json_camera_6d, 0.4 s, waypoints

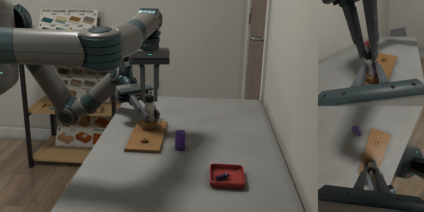R -32 -28 1430, 0 95 31, -100 1 -5, 29. L -26 32 1437, 46 58 -68, -87 15 -46, 30. Base. Camera 1312, 0 -95 -31
{"right": {"position": [-0.032, -0.028, 1.430], "rotation": [0.048, 0.305, -0.951, -0.999, 0.012, -0.047], "gripper": 0.029}, "left": {"position": [-0.026, 0.032, 1.437], "rotation": [0.170, -0.802, -0.572, -0.873, 0.146, -0.465], "gripper": 0.030}, "base": [0.000, 0.000, 0.000]}

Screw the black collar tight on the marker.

{"right": {"position": [-0.032, -0.027, 1.430], "rotation": [0.847, 0.164, -0.505, -0.531, 0.259, -0.807], "gripper": 0.035}, "left": {"position": [-0.026, 0.034, 1.437], "rotation": [0.171, -0.802, -0.573, -0.873, 0.146, -0.465], "gripper": 0.000}, "base": [0.000, 0.000, 0.000]}
